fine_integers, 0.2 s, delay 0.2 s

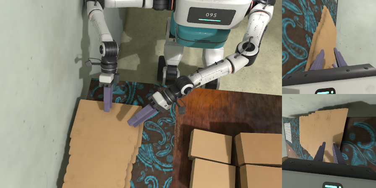R 584 -420 38, 64 -1 -77, -76 1 -64, 30. L 655 -296 65, 55 -73 -39, 23 -31 92, 40. Camera 994 -207 1013, -45 -7 -89, -11 99 -2
58414,-41955,3774,-18001,18367,-6714,2971,65531,-29645,6504,18950,6319,4220,4039

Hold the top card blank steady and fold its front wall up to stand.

57051,-41858,3673,-18021,18388,-6688,3003,65543,-29647,6479,18952,6325,4216,4039
